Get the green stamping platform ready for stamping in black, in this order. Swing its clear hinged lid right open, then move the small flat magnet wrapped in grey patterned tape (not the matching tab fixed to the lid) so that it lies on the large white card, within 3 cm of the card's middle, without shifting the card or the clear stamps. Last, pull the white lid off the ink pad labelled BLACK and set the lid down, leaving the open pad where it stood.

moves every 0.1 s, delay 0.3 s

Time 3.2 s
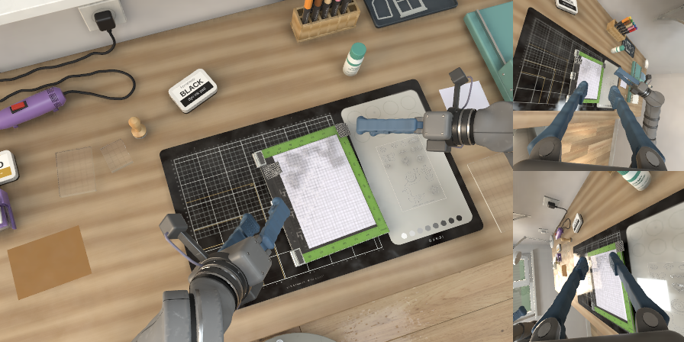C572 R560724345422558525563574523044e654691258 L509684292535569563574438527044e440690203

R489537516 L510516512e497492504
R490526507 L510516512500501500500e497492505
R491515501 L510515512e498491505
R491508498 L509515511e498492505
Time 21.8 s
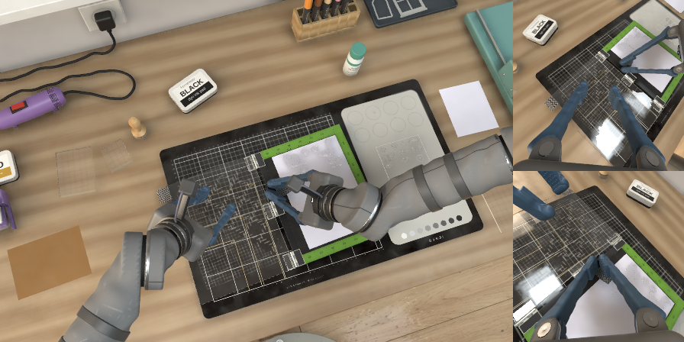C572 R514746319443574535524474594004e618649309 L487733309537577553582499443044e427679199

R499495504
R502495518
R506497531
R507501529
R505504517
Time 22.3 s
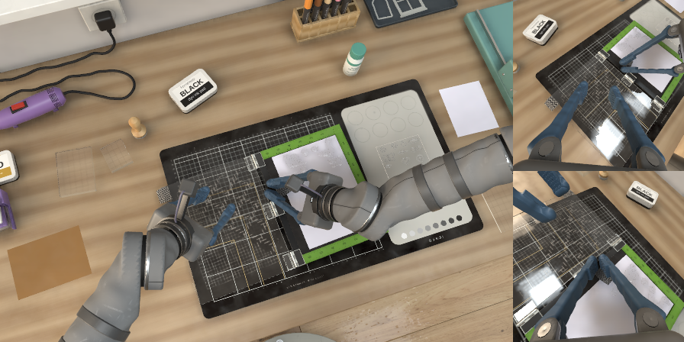C572 R514745320443574535524474594004e618649309 L487733309537577553582499443044e427679199

R504504504
R503503496
R504501492
R504500490
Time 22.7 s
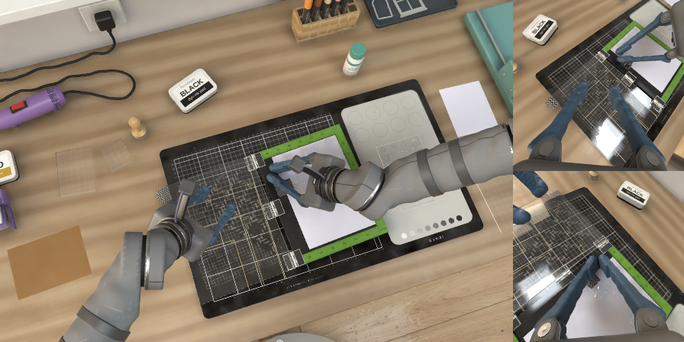C572 R515745328442574535524474594004e619646309 L487733309537577553582499443044e427679199

R506501490
R507501491
R508502491
R508502491
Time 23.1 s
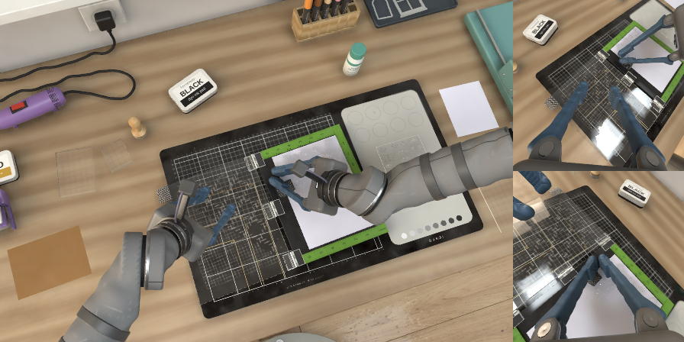C572 R516745326442574535524474594004e621647309 L487733309537577553582499443044e427679199

R508502492
R508502491
R508501491
R508502493
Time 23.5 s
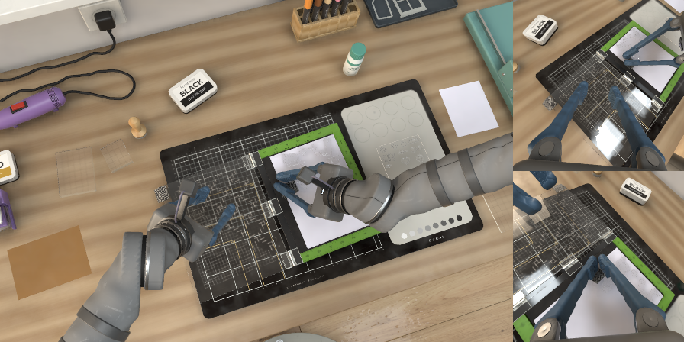C572 R519745323442574536525474593003e623648308 L487733309537577553582499443044e427679199

R506501495
hold
R501498499
R499496501
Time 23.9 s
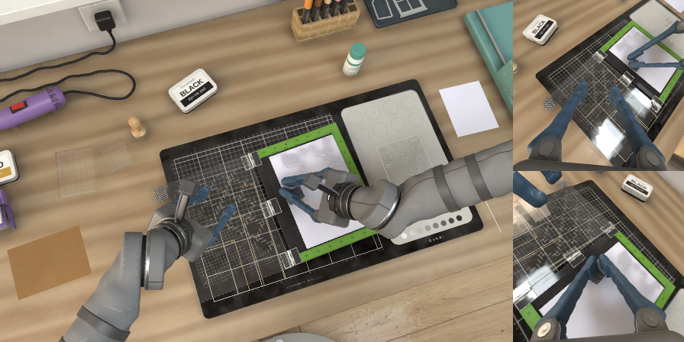C572 R521745320443574535524474593003e626648307 L487733309537577553582499443044e427679199

hold
hold
hold
hold
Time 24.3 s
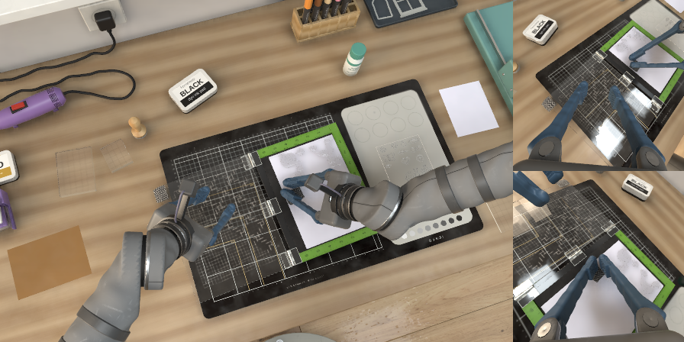C572 R522745320443574535524474594004e627648306 L487733309537577553582499443044e427679199

R500499502499507501500
R500499503497515503500
R499500503496520504500
R499501503495522504500
R499500503495522504500
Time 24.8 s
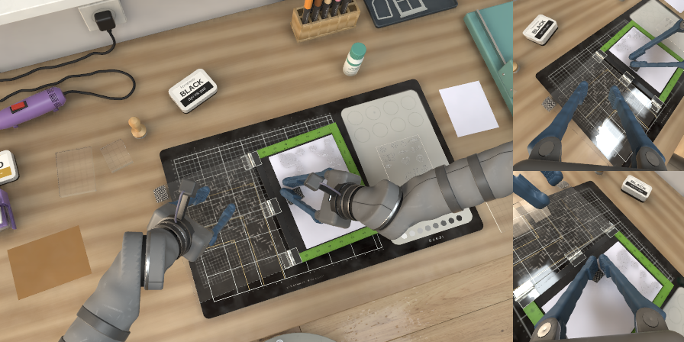C572 R522744320443574536526474593004e626648306 L487733309537577553582499443044e427679199

R500500503495523505500
R500500503496523505500
R500501503496523504500
R500501503495522504500
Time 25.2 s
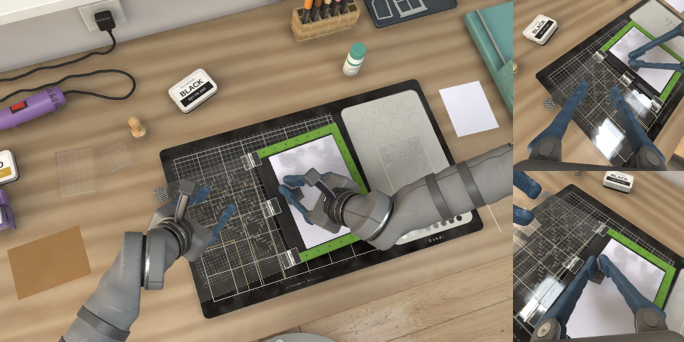C572 R521744321450574545549481585004e624652307 L487733309537577553582499443044e427679199

R500501503495522504500
R500500503495522504500
R500500503496523504500
R500500503496523504500
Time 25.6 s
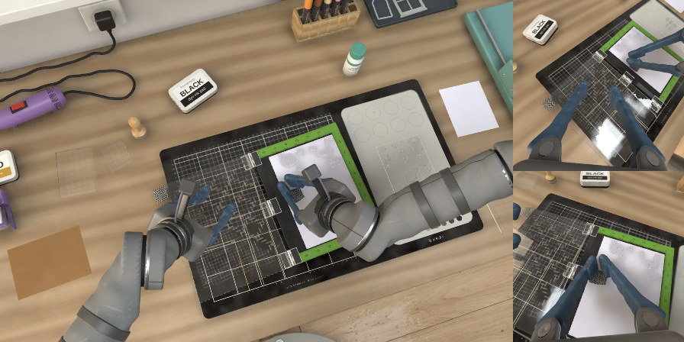C572 R521744322459574553570489570004e619656308 L487733309537577553582499443044e427679199

R500501502496522504500
R500502502497515503500
R500504501
R500505501
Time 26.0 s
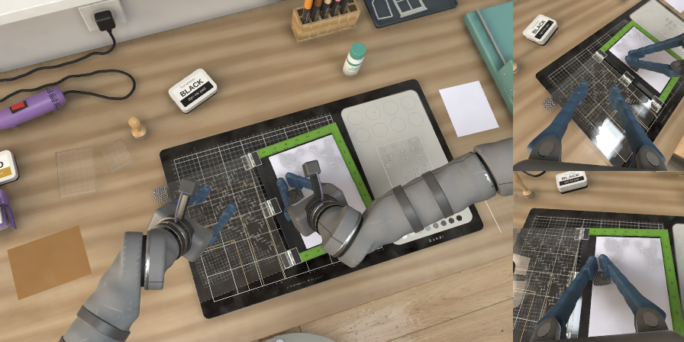C572 R522744323470576558587497550004e613660309 L487733309537577553582499443044e427679199

R500506500
hold
hold
hold
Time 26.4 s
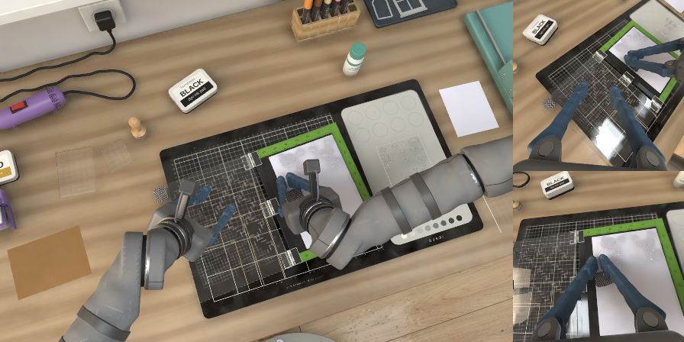C572 R521745324475577559592500538004e610662309 L487733309537577553582499443044e427679199

R501500500
R502499499
R503499496
R503500494
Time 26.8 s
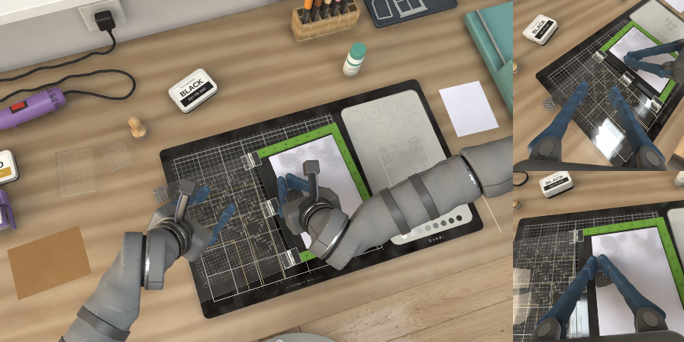C572 R521746324475576560592500538002e610662309 L487733309537577553582499443044e427679199

R503500492
R503501492
R502500494
hold
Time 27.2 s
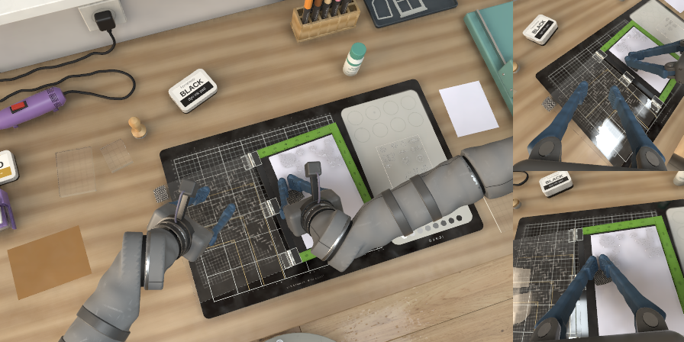C572 R522746323475576560592500538004e611662309 L487733309537577553582499443044e427679199

R500496499
R500493500500499500500
R500491500502493502500
R499492499504486505500
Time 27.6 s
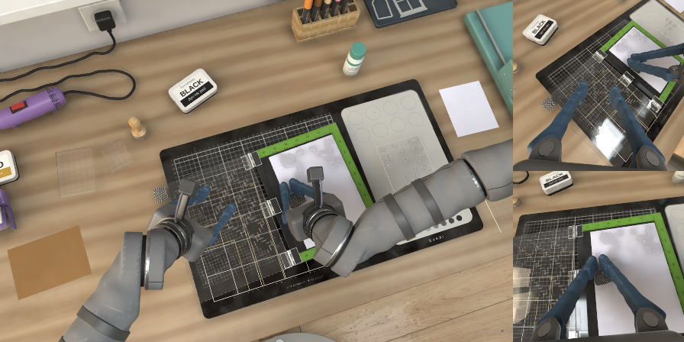C572 R523746321475576560592500538004e611663308 L487733309537577553582499443044e427679199

R499494497506481507500
R499494497507479507500
R499494496507478507500
R499493496507477508500
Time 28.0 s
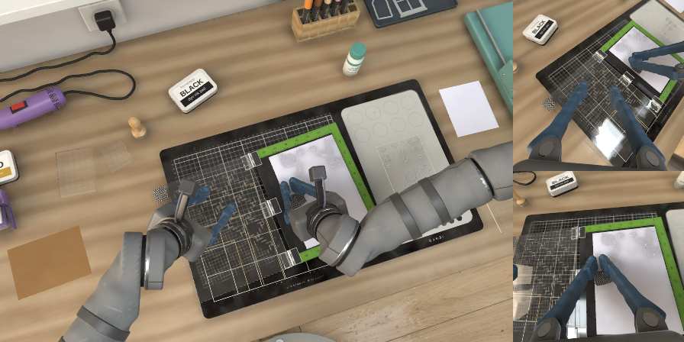C572 R523744320470575559590501544004e615661308 L487733309537577553582499443044e427679199

R499493496507477508500
R499493496507477508500
R499494495506477507500
R499494495506477506500
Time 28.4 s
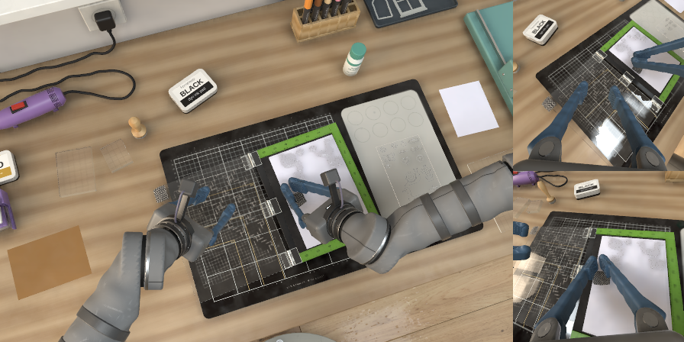C572 R522742319450567555576504565004e626658304 L487733309537577553582499443044e427679199

R499495495505477505500
R499497494505476503500
R499498494504476501500
R498499493503476500500
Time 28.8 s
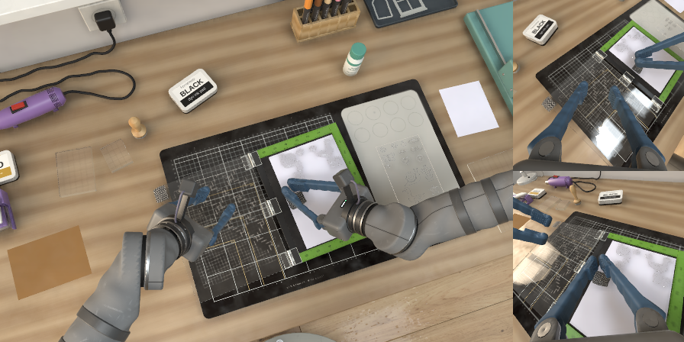C572 R522739318432558544556504583004e635655300 L487733309537577553582499443044e427679199

R498500494502476498500
R497501493502476496500
R496502493501476493500
R495503493501477491500
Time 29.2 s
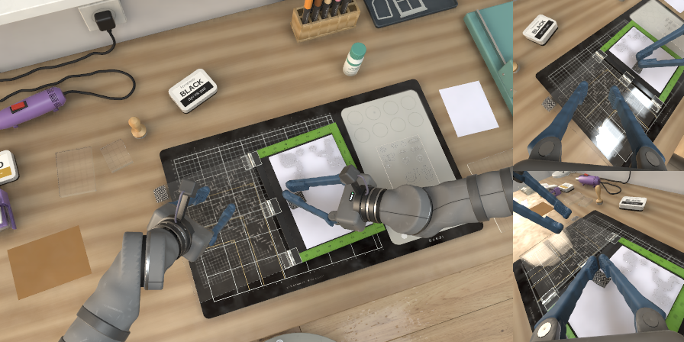C572 R522738316420555526531500595004e640652298 L487733309537577553582499443044e427679199

R495504493500478490500
R497505494500478489500
R497505494500478488500e469479519
R497505495500479488500e469484517
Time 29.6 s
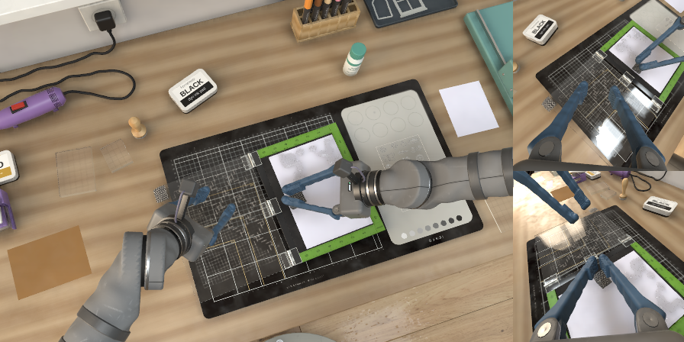C572 R520739313420559505504497600004e637648300 L487733309537577553582499443044e427679199

R497506494500479487500e470490514
R497505495500480488500e473495512
R498504496500486491500e481498508
Re489499504
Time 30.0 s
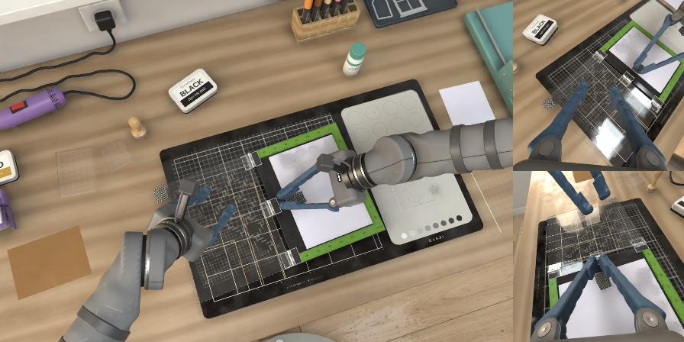C572 R519741311429569486478497598004e627641306 L487733309537577553582499443044e427679199

R500501499
hold
hold
R500506499e501507499
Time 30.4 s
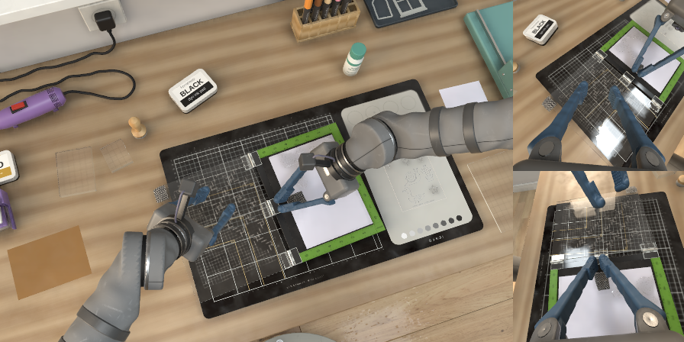C572 R518742310440576475461500592004e620640309 L487733309537577553582499443044e427679199

R500512498e502513499
R501514498e501513499
R501511499e500509499
R500506500e500505500
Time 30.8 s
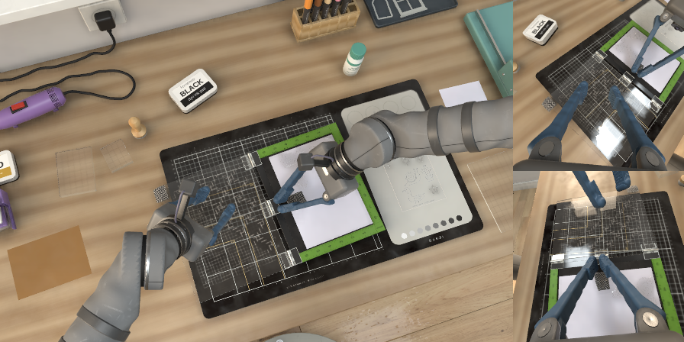C572 R518742310441576475461500592004e620640310 L487733309537577553582499443044e427679199

hold
hold
hold
R500500500
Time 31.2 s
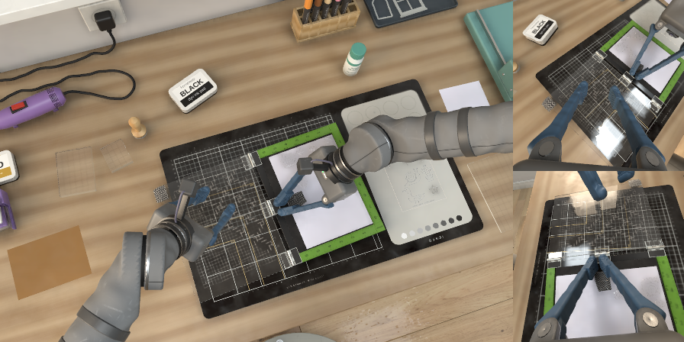C572 R519746309441576474461500592004e620644309 L487733309537577553582499443044e427679199

R501499501
R505499502
R509499503
R512500504
R514500505
R515501505
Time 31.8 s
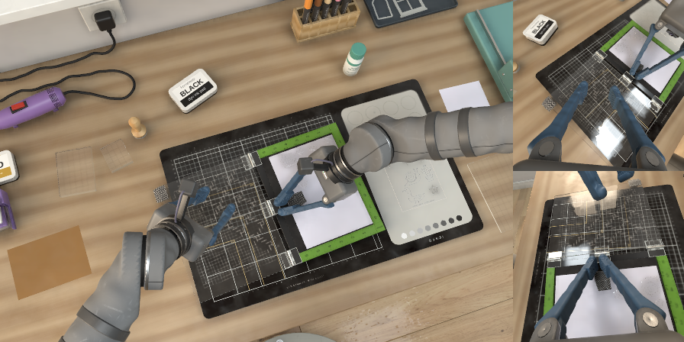C572 R519746309441576475461500592004e620644309 L487733309537577553582499443044e427679199

R514500504
R514500504
R514500504
R514500504
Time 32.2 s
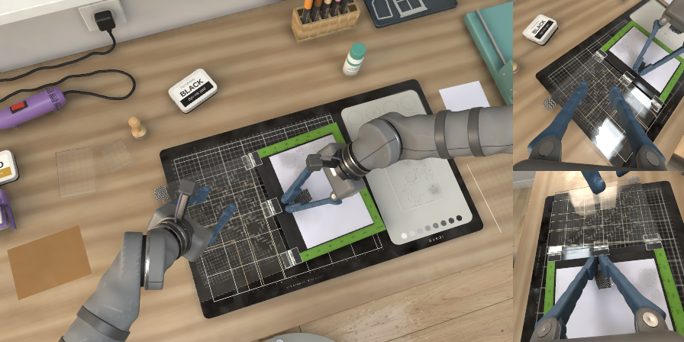C572 R523746311441576475461500592004e624644308 L487733309537577553582499443044e427679199

R513500505
R513500505
R512500504
R509500503
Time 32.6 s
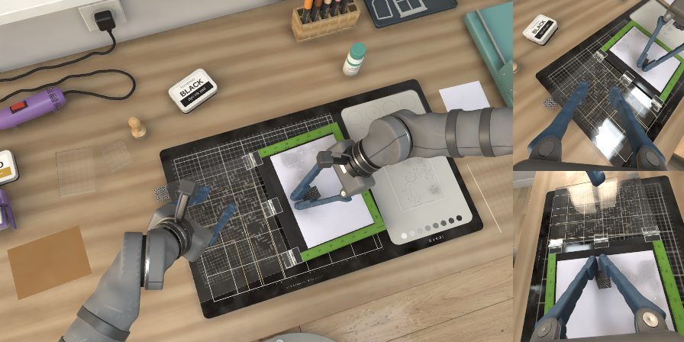C572 R528746312441576475461500592003e628644306 L487733309537577553582499443044e427679199

hold
R502497501
R500494500500499500500
R501494498500493500500
